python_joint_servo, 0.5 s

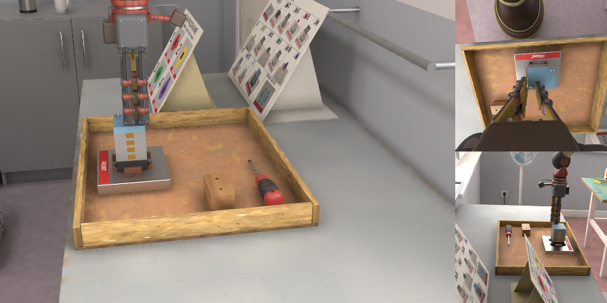R joints -19 18 41 95 0 26 -168, 507 165 140, -1 0 -100, -12 99 0, 18. Torso joints 352. Base. Camera 616 -842 494, 5 92 -40, 100 -5 0
arm.servo_j([-0.332, 0.322, 0.710, 1.658, 0.000, 0.455, -2.927])
arm.gripper.move(0.018)
torso.move(0.352)
base.move(0.000, 0.000, 0.000)

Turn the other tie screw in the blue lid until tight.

arm.servo_j([-0.331, 0.326, 0.715, 1.657, 0.004, 0.441, -2.921])
